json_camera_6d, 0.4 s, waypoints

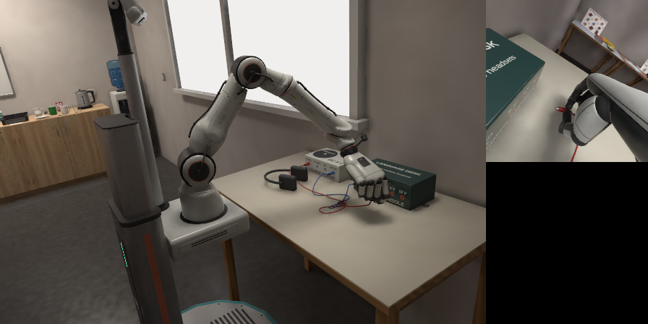R 474 149 1259, 16 92 36, 45 25 -86, 0, tips 25 55 153, 27 80 154, 9 64 89, -14 60 80, -31 59 73. Base. Camera 660, -10 -94 -34
{"arm": {"position": [0.474, 0.149, 1.259], "rotation": [0.880, -0.299, 0.368, 0.445, 0.253, -0.859], "gripper": 0.000, "thumb": [0.025, 0.055, 0.153], "index": [0.027, 0.080, 0.154], "middle": [0.009, 0.064, 0.089], "ring": [-0.014, 0.060, 0.080], "little": [-0.031, 0.059, 0.073]}, "base": [0.000, 0.000, 0.000]}

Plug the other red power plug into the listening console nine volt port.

{"arm": {"position": [0.457, 0.146, 1.248], "rotation": [0.883, -0.289, 0.370, 0.443, 0.254, -0.860], "gripper": 0.000, "thumb": [0.028, 0.075, 0.142], "index": [0.030, 0.061, 0.144], "middle": [0.009, 0.064, 0.089], "ring": [-0.014, 0.060, 0.080], "little": [-0.030, 0.059, 0.073]}, "base": [0.000, 0.000, 0.000]}
